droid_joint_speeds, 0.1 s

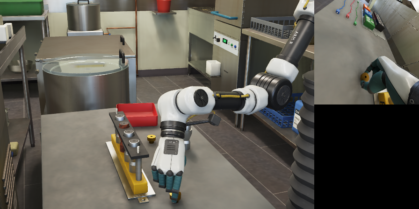R joints 33 0 70 27 -75 -46, 587 -158 22, 0 0 -100, 70 71 0, 11, tips 15 28 124, 15 64 126, 6 45 63, -10 42 56, -22 41 51. Torso joints 386. Base. Camera 1088 447 538, -56 -76 -34, -81 59 0

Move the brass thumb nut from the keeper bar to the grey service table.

[0.01, 0.00, -0.05, 0.01, 0.04, -0.02, 1.00, -0.006, -0.080, 0.024, -0.015, 0.076, 0.025, 0.000, 0.000, 0.000, 0.000, 0.000, 0.000, 0.000, 0.000, 0.000, 0.000, 0.000, 0.000, 0.00]
